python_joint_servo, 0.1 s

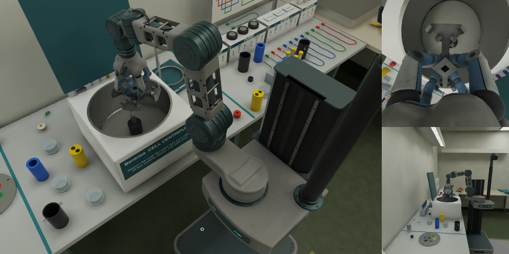R joints 88 -10 2 104 1 74 13, 134 -489 294, -1 0 -100, -2 -100 0, 35, tips 0 -27 156, 27 0 156, 0 27 156, -27 0 156. Torso joints 591. Base. Camera 494 269 1053, -40 -50 -77, -77 64 -1
arm.servo_j([1.532, -0.178, 0.038, 1.824, 0.023, 1.284, 0.218])
arm.gripper.move(0.035)
arm.move_thumb(0.000, -0.027, 0.156)
arm.move_index(0.027, 0.000, 0.156)
arm.move_middle(0.000, 0.027, 0.156)
arm.move_ring(-0.027, 0.000, 0.156)
torso.move(0.591)
base.move(0.000, 0.000, 0.000)

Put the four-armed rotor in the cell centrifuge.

arm.servo_j([1.481, -0.177, 0.071, 1.865, 0.004, 1.204, 0.295])
arm.gripper.move(0.020)
arm.move_thumb(0.000, -0.003, 0.143)
arm.move_index(-0.011, 0.002, 0.131)
arm.move_middle(0.000, -0.011, 0.132)
arm.move_ring(0.011, 0.002, 0.131)
